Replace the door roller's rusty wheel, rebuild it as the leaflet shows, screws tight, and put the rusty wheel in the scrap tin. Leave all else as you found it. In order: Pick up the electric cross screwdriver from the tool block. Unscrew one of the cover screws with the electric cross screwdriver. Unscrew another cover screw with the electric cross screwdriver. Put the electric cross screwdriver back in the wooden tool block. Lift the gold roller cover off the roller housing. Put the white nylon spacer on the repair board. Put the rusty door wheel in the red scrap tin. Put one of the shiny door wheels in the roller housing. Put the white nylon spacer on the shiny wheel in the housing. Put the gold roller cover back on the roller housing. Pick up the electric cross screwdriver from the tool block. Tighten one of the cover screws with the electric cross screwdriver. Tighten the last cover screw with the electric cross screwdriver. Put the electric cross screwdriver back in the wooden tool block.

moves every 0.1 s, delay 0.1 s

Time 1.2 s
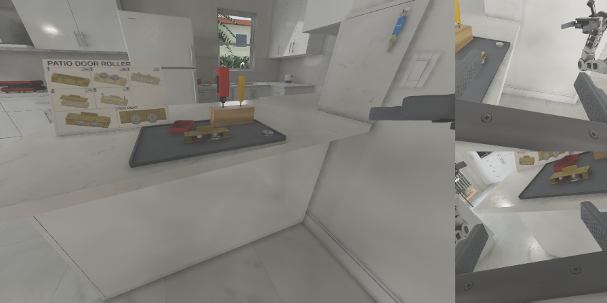C528 R551512301414515550552526582110e610574269 L429496296591508541540509409110e376559246

hold
R500498500 L500498500
R500493500e500493500 L500493500e500493500
R500485500e499486500 L500485500e500485500
R500479500e500479500 L500479500e500479500
R500475500e503474500 L500475500e499475501
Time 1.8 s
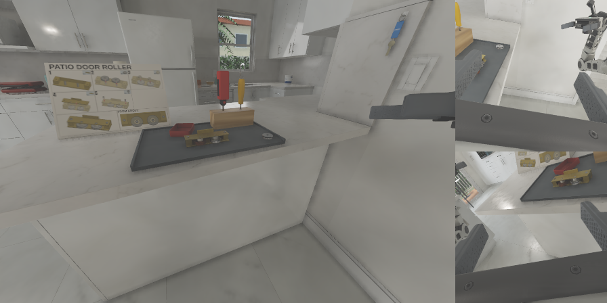C527 R552510302414515549551526582110e611574270 L430495296591508542541509409110e378559246

R500475500e503474500 L500475500e499475501
R500477500e501476500 L500476500e500477500
R500479500e499479500 L500479500e500479500
R500479500e500479500 L500479500e500479500
R500480500e499480500 L500480500e500480500
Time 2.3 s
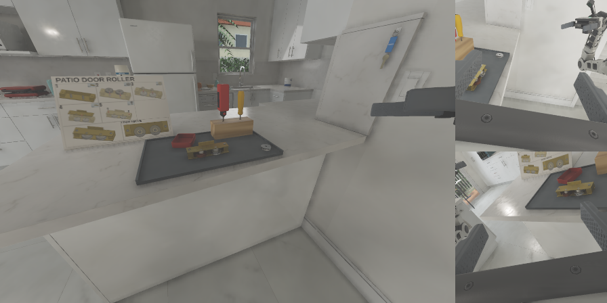C528 R551508301415515550552526581110e611572268 L429493296591508540539509409110e376556247

R500479500e499479500 L500479500e500479500
R500478500e499479500 L500479500e500479500
R500479500e499480500 L500480500e500480499
R500484500e496485500 L500484500e501483499
R500491500e496492499 L500490500e501490499
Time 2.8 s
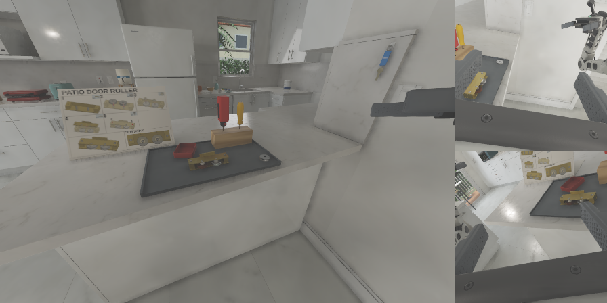C528 R556509301414515549551526582110e616572269 L434493295591508541541509409110e381557246

hold
R500500500
hold
hold
hold
B502500504
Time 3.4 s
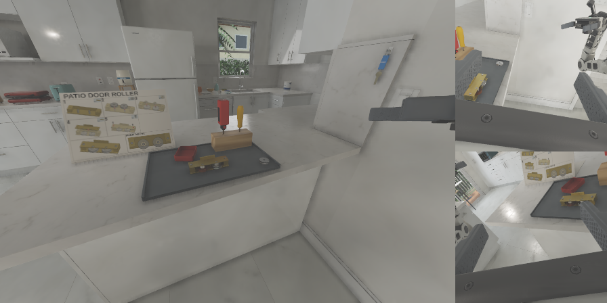C528 R555515302414515548551526582110e614577270 L432499295590508542541509409110e381561244

B508500517
B518501535
R498500502 L498501501 B526501550
L498501501 B529501557
B529501557
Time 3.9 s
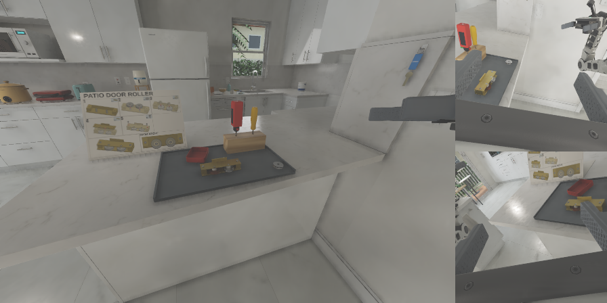C528 R549514306413515547549526583110e609577275 L427499297590508544543509410110e376562246

B524501549
B516501533
B507501514
R502499498 L502499499
hold
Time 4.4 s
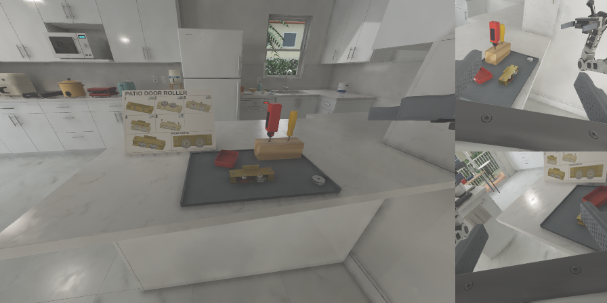C528 R551513299414515549552526582110e610575266 L429497294591508541540509409110e377560244

hold
hold
hold
R501500509501502500495 L506504505500499501496
R501500520501505500483 L513509512499498502488
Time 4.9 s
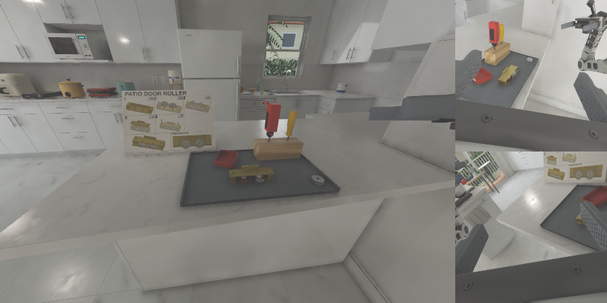C528 R551513300415515550552526581110e610576266 L429497294591508541540509409109e377560244

R502499535501509500500 L521516520498496503500
R502498546502512500488 L528521526498494504490
R503499552503514500500 L532524530498494505500
R503501555502515500491 L534525532498494505491
R501504556500515498500e505485507 L534526532497493505500
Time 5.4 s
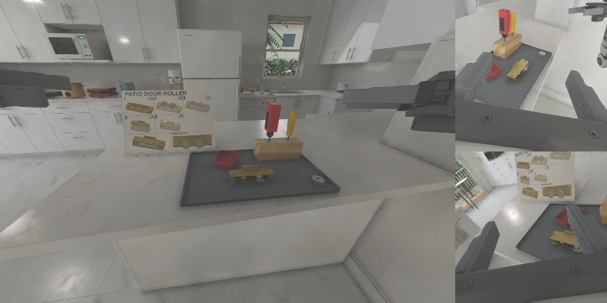C528 R552513325428513568569523569072e612571267 L445509309585517549548509413079e378561248

R499507555499515496496e505479510 L534527531497493505492
R498511553496516494500e504475514 L534528531498495505500
R496514550494515492500e497476522 L534528531498497505494
R495516547493514492500e489481528 L534530530497498505500
R494517544492513492500e481487532 L533531528496500506496
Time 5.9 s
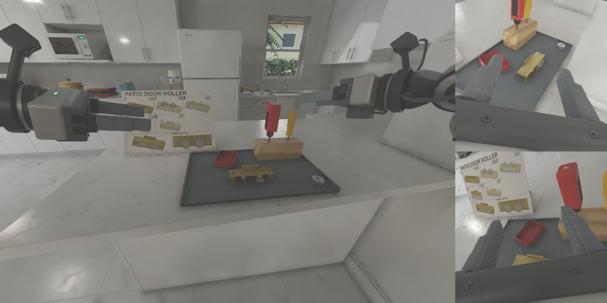C528 R551518351448525582586518548068e613562274 L462522324580526554554510416065e383561257

R494518540490513491500 L533533527496502506500
R493519538490512491500 L533534526496504506500
R493519537490512491500 L532536524496506506500
R493519536490512491500 L532537523495508506497
R493517533490511491500 L531538522495510506500
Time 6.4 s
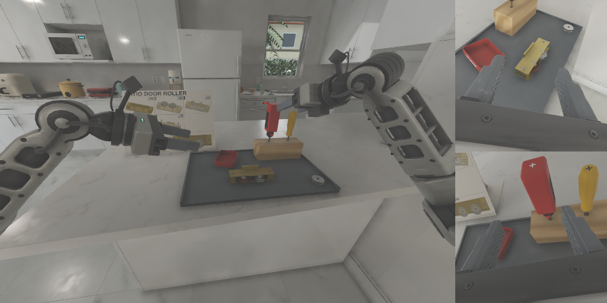C528 R548530374476549584597509522068e598554293 L482543339580540544544509411058e398565273

R493516530491510491500 L530539520495512506500
R495512524493508493500 L529539519495513506500
R497508516495506496500 L529539519495513506500
R499504508498503498500 L529538518495513506500
L526535516495512506500
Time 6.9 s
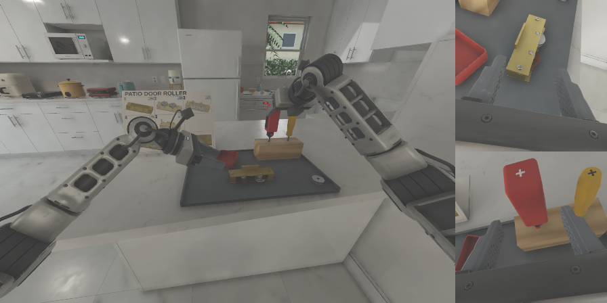C528 R546536385493560579600500509068e587549301 L498564349583553519521503402058e416565284

L519526512496509505500
L512518508497506503500
L506509504499503501500
L502503502
hold
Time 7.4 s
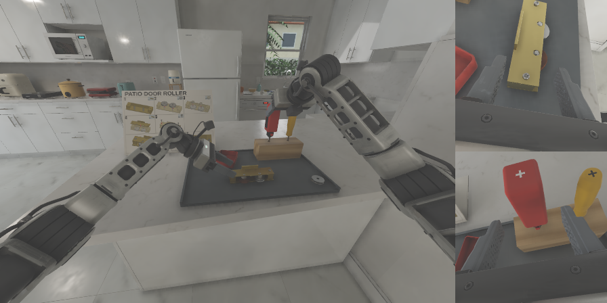C528 R545536385493560580600500509068e587549301 L505573353582557508510500400058e426563288

hold
R499502505500500500497
R498504512
R497506520500500500496
R497506525500500500493 L499501500500500500496
R497505526 L499507502
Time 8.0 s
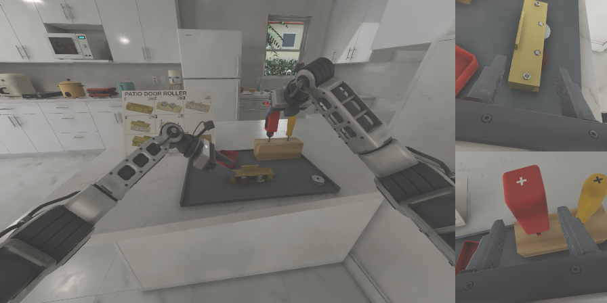C528 R545538391493560579600500509058e583548303 L504573353582557508510500401057e426563288

R497503524 L498514503500499501500
R498503519 L499518502
R499501514 L500517501500499500500
R499501507 L500510500
R499500502500500500497
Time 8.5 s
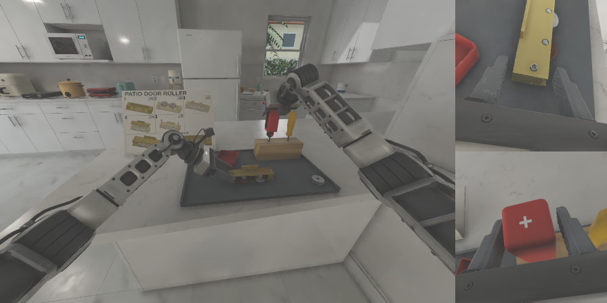C528 R544539401493560579600500509058e578546305 L504580354581558509511500401054e426566287

R500500500
R500500500500500500460 L500500500500500500460
R500500500500500500460 L500500501500500500460
R500500500500500500490 L500500501500500500460
R501500500500500500490 L500500500500500500490
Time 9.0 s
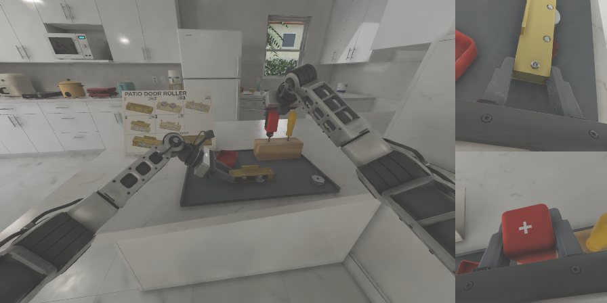C528 R543539402493560579600500509042e577545306 L504581354581558509511500401040e426566287

R501500500500500500490 L500500500500500500490
L500500500500500500490
R500500500
hold
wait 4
R500489500
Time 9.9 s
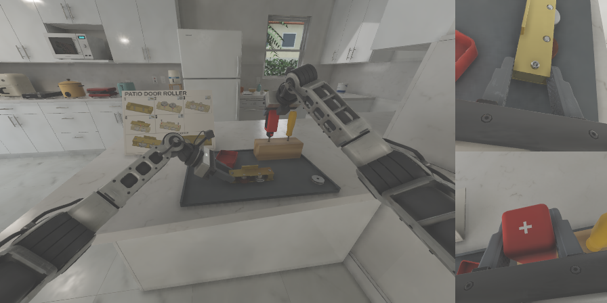C528 R543539402492560579600500509042e577545306 L504581354581558509511500401040e426566287

R500477500
R500460500
R500452499
R498459497500499500500
R493475493500498500500
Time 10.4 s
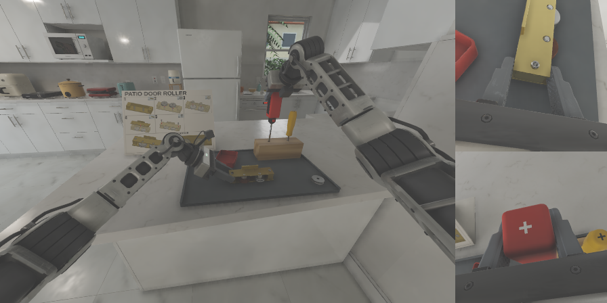C528 R543522402492560579600500510042e573535307 L504580354581558509511500401040e426566287

R482491482501496500500
R471498470501493500500
R465503463500491500500
R461503461500490501500e501516501
R461504460500490501500e497516501 Le500500500
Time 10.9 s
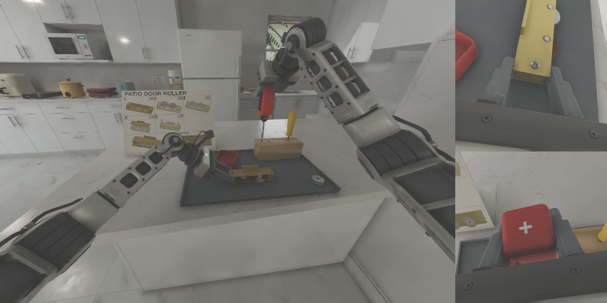C528 R530519388483560578598500521042e574535307 L504580354581558509511500401040e426566287

R461504460500490500500
R461506460501491500500
R462510461500493500500
R466516463500496500500
R471519467500498500500
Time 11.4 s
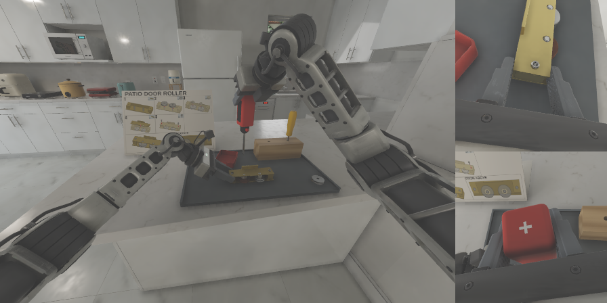C528 R508524365471559575593500536042e571544308 L504580354581558509511500401040e426566287

R479519477
R488516488
R495510495
hold
hold
